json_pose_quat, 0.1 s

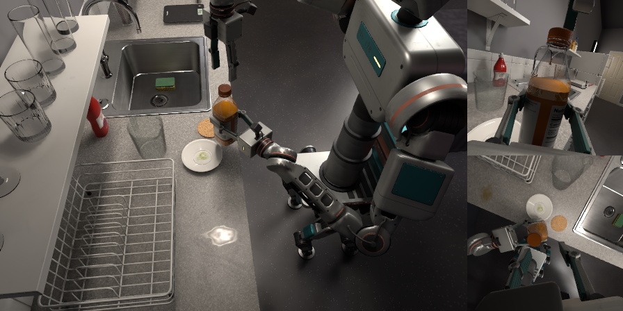R 573 27 335, 0 0 -100, 59 -81 0, 66. L 581 52 165, 61 -79 0, -79 -61 0, 70. Camera 620 825 960, -6 -60 -80, -100 9 0
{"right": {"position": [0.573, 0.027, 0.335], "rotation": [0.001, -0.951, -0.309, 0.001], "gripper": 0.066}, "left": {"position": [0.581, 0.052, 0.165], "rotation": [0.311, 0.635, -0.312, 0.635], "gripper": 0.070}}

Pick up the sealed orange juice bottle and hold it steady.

{"left": {"position": [0.580, 0.022, 0.166], "gripper": 0.068}}
